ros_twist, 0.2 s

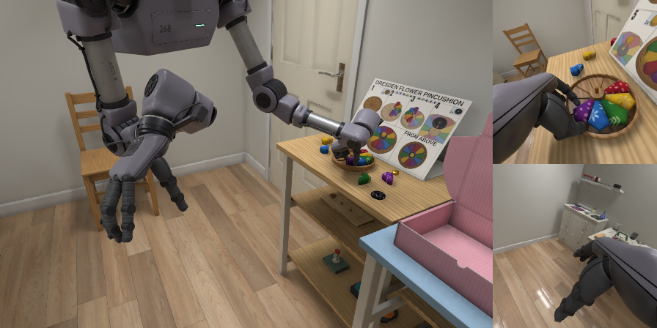R 340 -370 254, 34 -12 -93, -6 -99 10, 96, tips 15 -12 123, 26 105 124, 5 106 125, -16 106 122, -40 102 103. L 417 455 40, 18 29 -94, 94 -33 8, 19, tips 14 -23 124, 22 -69 126, 5 -44 63, -12 -43 56, -28 -40 51. Base. Camera 706 -634 566, -51 73 -45, 83 56 -1

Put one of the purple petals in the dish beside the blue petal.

right_twist: {linear: {x: 0.000, y: 0.000, z: 0.000}, angular: {x: 0.00, y: 0.00, z: 0.00}}
right_gripper: {position: 0.096}
right_thumb: {thumb_x: 0.000, thumb_y: 0.000, thumb_z: 0.000}
right_index: {index_x: 0.000, index_y: 0.000, index_z: 0.000}
right_middle: {middle_x: 0.000, middle_y: 0.000, middle_z: 0.000}
right_ring: {ring_x: 0.000, ring_y: 0.000, ring_z: 0.000}
right_little: {little_x: 0.000, little_y: 0.000, little_z: 0.000}
left_twist: {linear: {x: 0.001, y: 0.001, z: 0.004}, angular: {x: 0.00, y: 0.00, z: 0.00}}
left_gripper: {position: 0.021}
left_thumb: {thumb_x: 0.000, thumb_y: 0.000, thumb_z: 0.000}
left_index: {index_x: 0.000, index_y: 0.000, index_z: 0.000}
left_middle: {middle_x: 0.000, middle_y: 0.003, middle_z: 0.020}
left_ring: {ring_x: -0.001, ring_y: 0.003, ring_z: 0.018}
left_little: {little_x: -0.002, little_y: 0.003, little_z: 0.011}
cmd_vel: {linear: {x: 0.000, y: 0.000}, angular: {z: 0.00}}
